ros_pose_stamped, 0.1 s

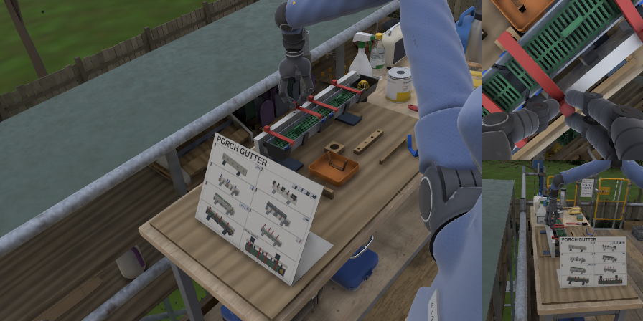R 390 -1042 199, 2 1 -100, 99 10 2, 6, tips 0 -15 176, 15 12 178, -15 14 177. Base. Camera 348 389 1050, 15 -78 -61, -99 -9 -13
pose: {position: {x: 0.3899, y: -1.0422, z: 0.1993}, orientation: {x: 0.672, y: 0.741, z: 0.012, w: 0.004}}
gripper: {position: 0.0056}
thumb: {thumb_x: 0.0000, thumb_y: -0.0152, thumb_z: 0.1759}
index: {index_x: 0.0152, index_y: 0.0120, index_z: 0.1777}
middle: {middle_x: -0.0152, middle_y: 0.0138, middle_z: 0.1775}
base: {forward: 0.0000, left: 0.0000, turn_left: 0.000}

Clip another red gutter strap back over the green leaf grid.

pose: {position: {x: 0.3916, y: -1.0426, z: 0.1973}, orientation: {x: 0.671, y: 0.741, z: 0.015, w: 0.005}}
gripper: {position: 0.0000}
thumb: {thumb_x: 0.0000, thumb_y: 0.0116, thumb_z: 0.1620}
index: {index_x: 0.0152, index_y: -0.0088, index_z: 0.1670}
middle: {middle_x: -0.0152, middle_y: -0.0070, middle_z: 0.1677}
